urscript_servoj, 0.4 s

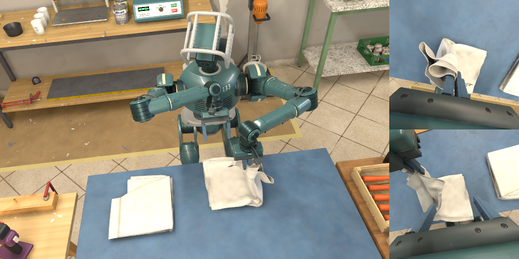R joints 118 17 -82 128 -88 96 -69, 329 -11 259, 51 1 -86, 1 -100 -1, 89. L joints 112 26 -99 92 -70 91 65, 464 88 214, 0 0 -100, 1 -100 0, 4. Torso joints 331. Base. Camera 1272 -134 1289, -70 2 -72, 9 99 -6
servoj([2.0589, 0.2897, -1.4374, 2.2268, -1.5390, 1.6842, -1.2117]) # right
rq_move(49) # right
servoj([1.9575, 0.4605, -1.7238, 1.6030, -1.2242, 1.5879, 1.1274]) # left
rq_move(245) # left
set_torso([0.331])
set_base([0.000, 0.000, 0.0000])

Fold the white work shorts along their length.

servoj([2.0600, 0.2894, -1.4365, 2.2283, -1.5380, 1.6849, -1.2097]) # right
servoj([1.9643, 0.5464, -1.7271, 1.6535, -1.2333, 1.6025, 1.0947]) # left
rq_move(255) # left
set_base([0.003, -0.030, 0.0000])
